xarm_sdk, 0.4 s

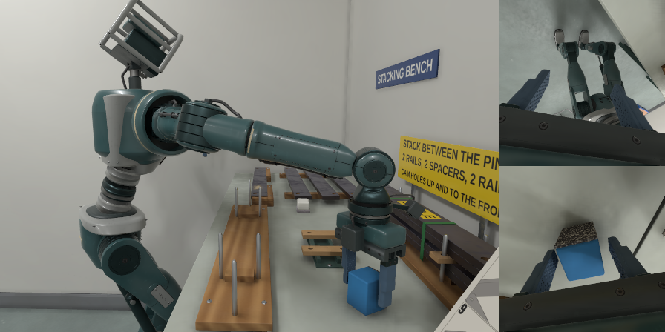R 180 -762 37, 1 0 -100, -16 -99 0, 71. L 431 283 154, -30 -34 -89, -6 -93 37, 86. Base. Camera -279 -1074 335, 56 81 -16, 82 -57 -1
right.set_servo_cartesian([179.5, -762.3, 37.1, 179.9, -0.4, -9.5])
right.set_gripper_position(551)
left.set_servo_cartesian([430.7, 282.8, 153.5, 157.4, 14.8, -10.0])
left.set_gripper_position(665)
base.move(0.0, 0.0, 0.0)

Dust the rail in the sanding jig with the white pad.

right.set_servo_cartesian([203.0, -725.8, 103.1, 180.0, -0.6, -5.0])
right.set_gripper_position(533)
left.set_servo_cartesian([430.6, 283.1, 153.5, 157.4, 14.8, -10.0])
base.move(0.1, 0.2, 0.0)
